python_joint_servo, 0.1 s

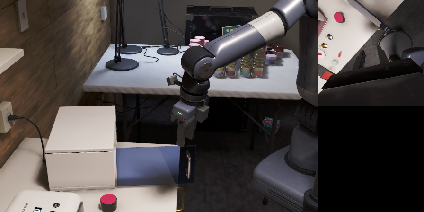R joints -71 22 88 -9 67 59, 228 397 226, 15 1 -99, 26 -96 4, 37. Torso joints 446. Camera -453 1071 764, 69 -59 -42, -65 -76 1
arm.servo_j([-1.245, 0.390, 1.529, -0.157, 1.171, 1.036])
arm.gripper.move(0.037)
torso.move(0.446)

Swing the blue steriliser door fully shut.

arm.servo_j([-1.211, 0.419, 1.588, -0.220, 1.055, 0.958])
arm.gripper.move(0.000)
